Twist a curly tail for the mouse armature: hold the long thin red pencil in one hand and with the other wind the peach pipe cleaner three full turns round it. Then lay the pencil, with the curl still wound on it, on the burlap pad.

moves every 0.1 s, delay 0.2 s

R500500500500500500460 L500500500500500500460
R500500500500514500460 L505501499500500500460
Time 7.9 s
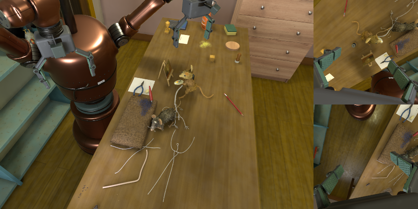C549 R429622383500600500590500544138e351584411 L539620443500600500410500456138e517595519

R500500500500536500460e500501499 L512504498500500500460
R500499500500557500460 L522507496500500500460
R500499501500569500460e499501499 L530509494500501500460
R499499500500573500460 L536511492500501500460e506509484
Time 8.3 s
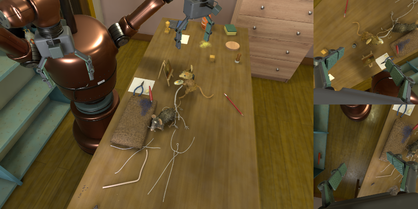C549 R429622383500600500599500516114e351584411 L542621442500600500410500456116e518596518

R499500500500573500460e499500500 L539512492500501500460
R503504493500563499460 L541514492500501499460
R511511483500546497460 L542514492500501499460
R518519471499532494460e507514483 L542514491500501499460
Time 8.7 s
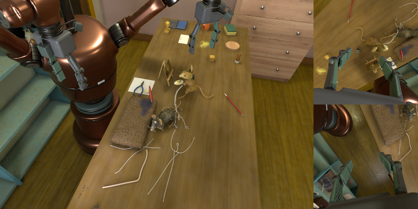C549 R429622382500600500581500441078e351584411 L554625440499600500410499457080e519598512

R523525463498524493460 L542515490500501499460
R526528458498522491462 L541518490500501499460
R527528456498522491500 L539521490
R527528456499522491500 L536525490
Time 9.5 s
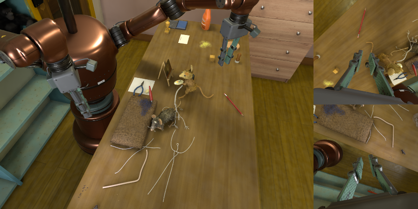C549 R446638358516599495534490406021e360595400 L579639434500600501409500458022e522606494

R527528456501522490500 L516541490499501500500e508514496
R528529456502522489500 L514542490
R527529456502522489500 L514542490
R527530458502522489500 L513541490
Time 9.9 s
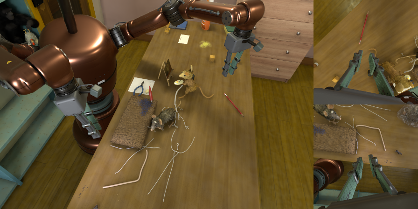C549 R455647344524597492509490401022e366603395 L584652431500600500409500460022e524611492

R527530460503522489500e520529488 L512540490500501499500
R528533464503521488500 L511538490
R529536467504521488500 L511535491
R528539472503518490500 L510532492
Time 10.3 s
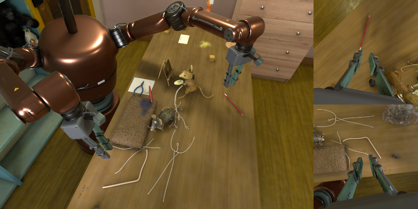C549 R464657331533594489483494402021e374613390 L589665427500600500408500460022e527617490

R528542477502512493500 L509528493
R526541482501506496500 L508525494
R523538486 L506522495
R519531489 L505518495e500507492
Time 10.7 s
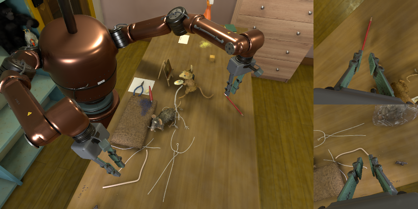C549 R473670323539591487468500405021e380625387 L592675425500600500408500460022e529622487

R515525492 L504515496
R511516495 L503509498
R505509497
L500501500
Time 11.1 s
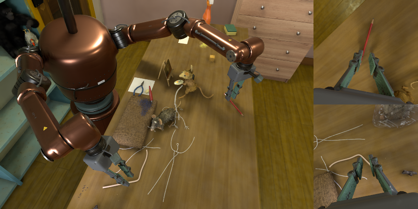C549 R479680320540591487467501406021e389637387 L593681423500600500408500461022e529624485

R500500500
hold
hold
R500500501 L500500501
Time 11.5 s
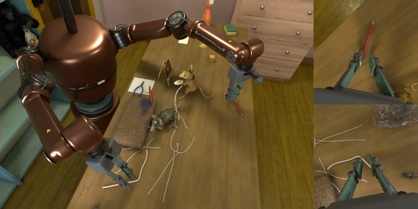C549 R479680320540591486467500406022e390638387 L594681423500600500408500460022e529624485

R500501502 L501501502
R501503503 L502503502
R502504503 L502505503500501500500
R503505504 L502505503
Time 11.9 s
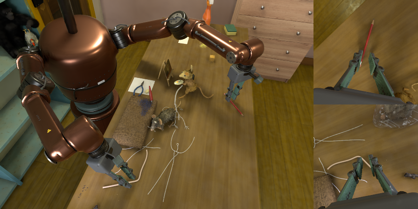C549 R479681320540591486467500406021e389637387 L594682423500600500408500460022e529624485

R502506503 L502506503
R501506502 L501506501
R500507501 L500506500
R500507500 L500506500
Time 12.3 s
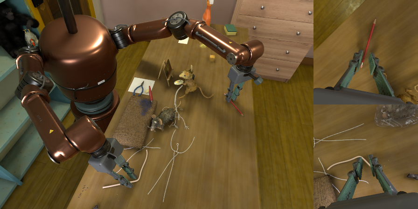C549 R480683321540591486467500405021e388636387 L595684424500600500408500461022e530625486

R499507500 L500506500
R499507501 L500507501
R499507500 L499507500
R500499500 L499499500
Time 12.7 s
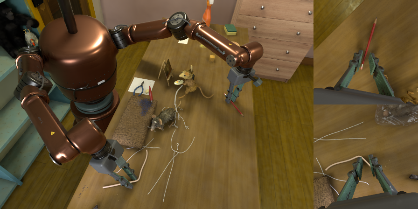C549 R480685321540591486467500406021e388637386 L595686424500600500408500461022e530626486

R500499500
hold
hold
hold
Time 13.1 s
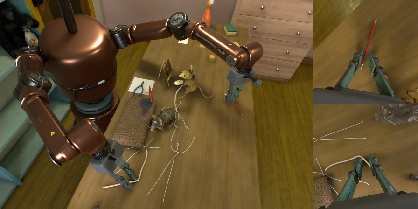C549 R480685321540591486467500406022e388637386 L595686424500600500408500461022e530626486

hold
R499501500500501500478 L500500501500500500478
R499502501 L500502501
R499503501 L500503501499501501500
R499503501 L500503501
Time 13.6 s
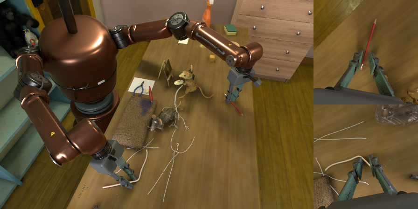C549 R480685321540591486467500406017e387636386 L595686424500600500408500461018e530626486

hold
L500502501500500500500
hold
hold
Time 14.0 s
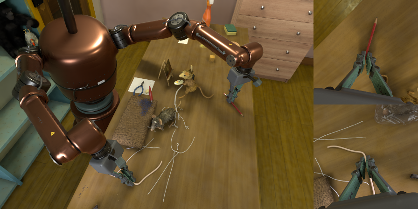C549 R480686321540591486466500406004e387636386 L595686424500600499407499462005e531626487

hold
R495490503 L498493503
R490476506 L497483507
R484459510 L494472513
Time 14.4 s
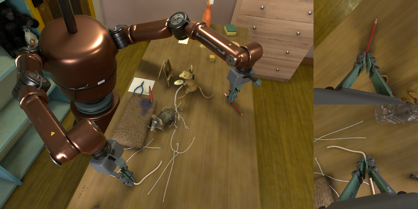C549 R480686321540591486466500406004e387636386 L595686424500600500408500462004e531626487

R479445514 L491464519
R477443519 L488463524
R477444523 L487466528e501480536
R478448530 L486469530e501482538
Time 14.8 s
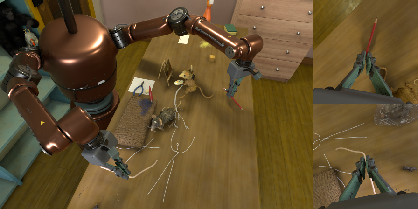C549 R474671325540590485466500406004e379624387 L592677429500600499408500462004e531621494

R478450536 L485472530
R479456539 L486476528
R482463539e469462517 L488480526
R485471535 L490483522
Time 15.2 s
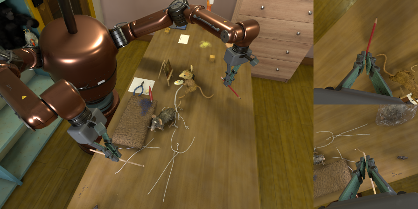C549 R467655335540590485466500406004e368609391 L588667438500600499408500462004e531616507

R487476531 L491484519
R489480525 L493487515
R492485519 L494490512
R495490512
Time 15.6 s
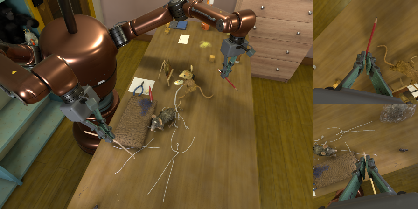C549 R463646345540590485466500406004e360600395 L585662445500600499408500462004e531615515

L498496504
hold
hold
hold
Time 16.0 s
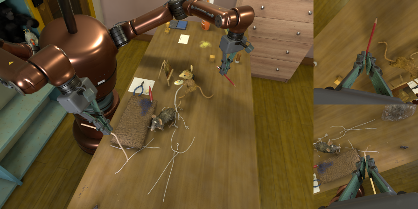C549 R461644348540591486466500406004e358598396 L584661447500600499408499462004e531615517

hold
hold
hold
hold
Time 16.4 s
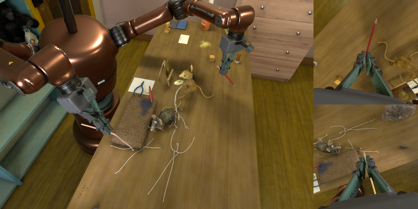C549 R461644348540591486466500406004e358598396 L584661447500600499408499462004e531615517

hold
hold
hold
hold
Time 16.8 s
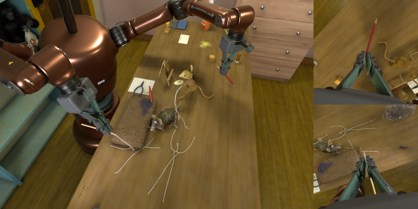C549 R461644348540591486466500406004e358598396 L584661447500600500408499462004e531615517

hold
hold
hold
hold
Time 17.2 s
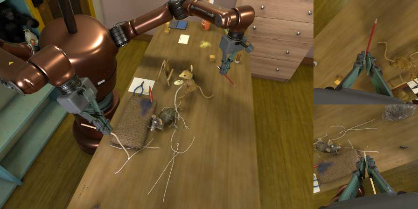C549 R461644348540591486466500406004e358598396 L584661447500600500408499462004e531615516

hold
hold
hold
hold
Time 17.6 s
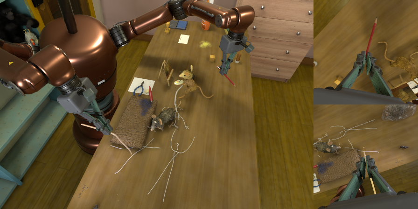C549 R461644348540591486466500406004e358598396 L584661447500600500408499462004e531615516

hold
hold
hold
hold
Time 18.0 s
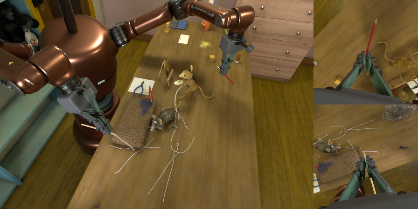C549 R461644348540591486466500406004e358598396 L584661447500600500408499462004e531615516

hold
R499497501 L499497501
R499491501499500500500e499499498 L499492501e503501501
R499483502e499496497 L499484502e504499501
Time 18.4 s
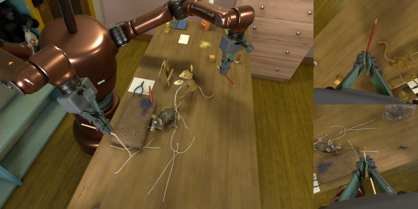C549 R461644348540591486466500406004e358598396 L584661447500600500408499462004e531615517

R499475502e500492498 L499476502e504494501
R498470502e502487500 L499470502e502487499
R499465502e504484502 L499465501e500483497
R499462501e506482504 L499462501e499480495
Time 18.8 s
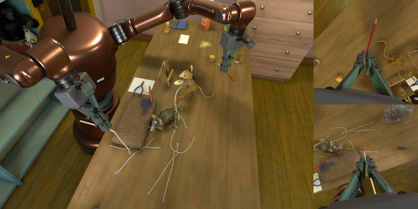C549 R461637349540590485466499406004e358596396 L584654447500600499408500462004e532614517

R500463501e507481505 L499463500500500499500e498479494
R500467500e506480505 L499466501e497478495
R500470500e506480505 L499470500e497477496
R500470499e506479506 L500469500e496477494
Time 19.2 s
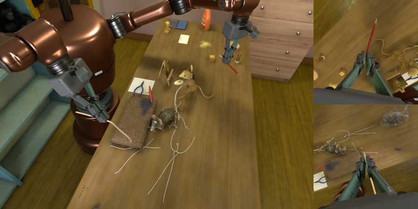C549 R461625349540591485467499406004e360590397 L583642448500600499408500462004e532607515

R499469499e506479506 L500470500e496477494
R500470500e506479506 L500470500e496477493
R500470500e507479506 L500470500e496477493
R500470500e507479506 L500470500e496477492
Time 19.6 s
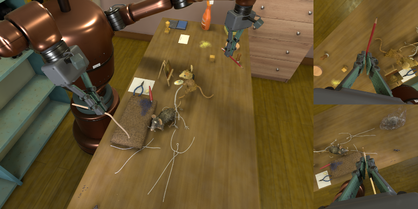C549 R461615349540591485467499406004e362583399 L584632448500600499408500462004e531599513

R500470500e508478507 L500470499e496478492
R500472499e507479506 L499472499e496479492
R500472499e508479506 L499472499500500500500e496480491
R500473499e508480506 L500473499e496480490
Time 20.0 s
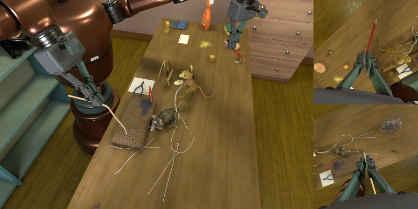C549 R461606349540591485467499406004e365576401 L584623447500600499408500462004e529592510

R500475499e508481505 L500475499e496482490
R500481499e506483504 L500480500e497482493
R500487499e504488501 L500487500e498486496
R500495499e502494499 Le500491499
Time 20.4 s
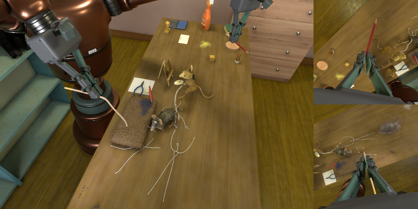C549 R461598348540591485467499406004e368570403 L584615447500600499408500462004e528586507

L500498499500500500500
hold
hold
hold
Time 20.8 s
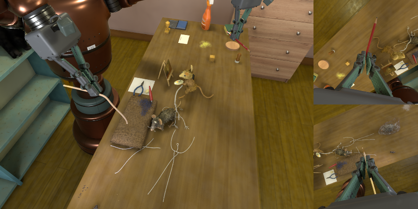C549 R462597348540591485466499406004e368569403 L584614447500600500408500462004e528584507

L499498501500500500500
hold
hold
hold
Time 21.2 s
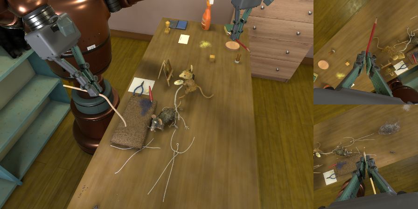C549 R461597348540591485466499406004e368569403 L584613447500600500408500462004e528584507

hold
R508497506503503494500 L485497495500499500500
R517495511507506488500 L469495491500498500500e504495516
R525493516509508483500 L451493485500497500500e503488524
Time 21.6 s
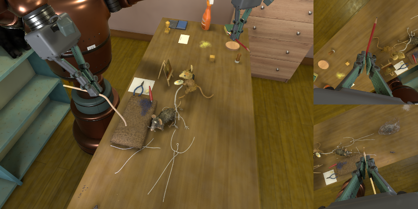C549 R462596348540590485466500406004e367569403 L583613447500600500408500462004e528584507

R527492518511509481500 L440492483500495500500e499479525
R527492519511509480500 L433493481500495501500e496477520
R527493519512509480500 L431494480500494501500e495481512
R527492518513508480500 L431494479500495502500
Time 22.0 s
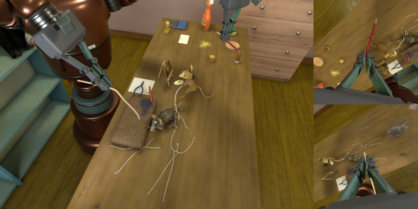C549 R470595354555583491459517411004e362571400 L567611441501600500409501458004e528579515

R527492518513507481500 L430493479500495502500
R527492518514507481500 L430492479500495501500
R528492519514506481500 L430492479500495501500
R528492519515506481500 L430492478500495501500e491488485
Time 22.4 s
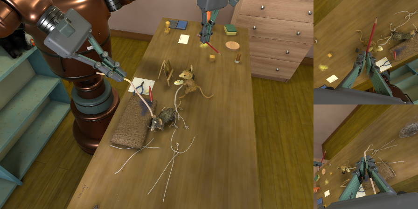C549 R479592360571570496457539419004e357575396 L545609434500600500412500453004e527576515

R528492519515505482500 L431492478500494501500
R528492520516505482500 L431492478500494501500
R527493521516504482500 L431492479500495501500
R526494522517504482500 L435493480500495501500
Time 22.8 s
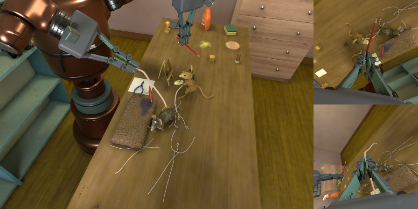C549 R488590366583555502462560430004e355581393 L523607426500600500415500447004e524572510

R525494522517503483500 L439493482500496501500e484487477
R523494523517502483500 L446494484500496500500
R522495524517501483500 L454495486500497500500
R520496525517500483500 L463496489500497500500
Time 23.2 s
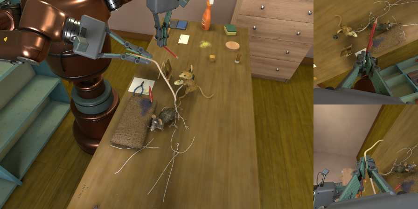C549 R496588373592538508472578445004e355589391 L503605419500600501418500443004e519568502

R518496525517500484500 L472497492
R516497525515499486500 L483498495
R514498525512499489500
R512499523508499493500
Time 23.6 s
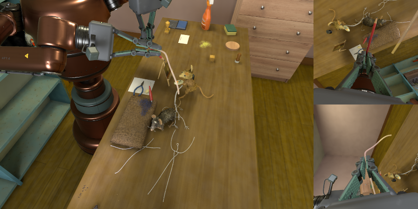C549 R502587381597520513486591461004e356600388 L493604416500600501419501441004e516566497

R510499519
R506499512
hold
hold
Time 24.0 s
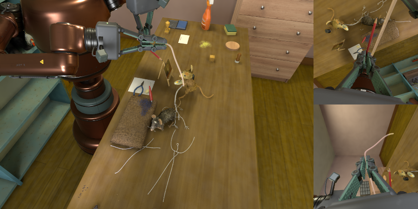C549 R506587388598513515492594468004e358604388 L492604415500600501419500441004e515566497

hold
hold
hold
hold
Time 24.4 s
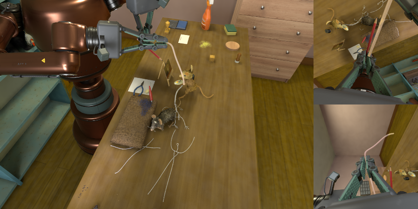C549 R506587388598513515492594467004e358603388 L492604415500600501419500441004e516566497

R498499503
R496499507
R494498509
R493498510
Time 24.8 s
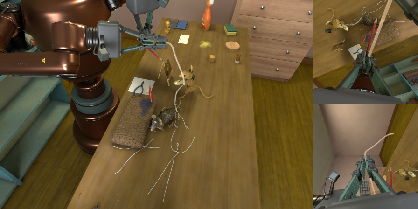C549 R506587389598513515492594468004e357603388 L492604415500600501419500441004e516566497

R491499511
R491500512
R490502514
R489503515
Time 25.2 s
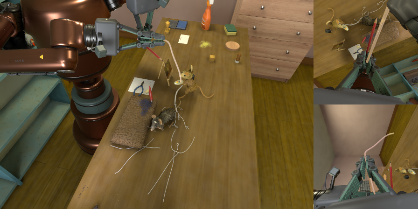C549 R503586392598513515492594468004e354601388 L492604415500600501419500441004e516566497

R490506514
R492509512
R495513508499500502500
R498517505497500505500
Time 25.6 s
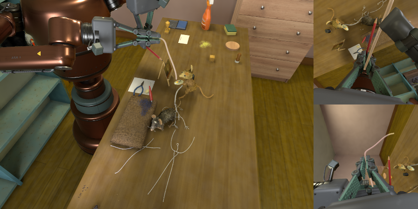C549 R500588396598513514492594467004e350600387 L492604416500600501419500441004e516566497

R499519503495502508500
R500519502493503511500
R500517502491504513500
R499513501490504514500 L499499501499503500500
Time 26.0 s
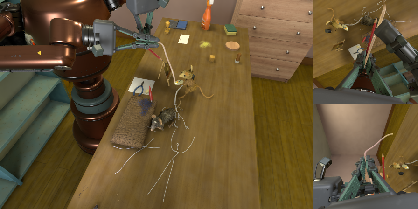C549 R499594398597520512486592463004e349595388 L492604415500600501419500441004e516566497

R497508499492503512500 L499499501499517500500e499495503
R494505498495502508500 L500500501500534500500e499496503
R492502498497501505500 L500500500500548500500
R491501498 L499500499500554500500e500500500
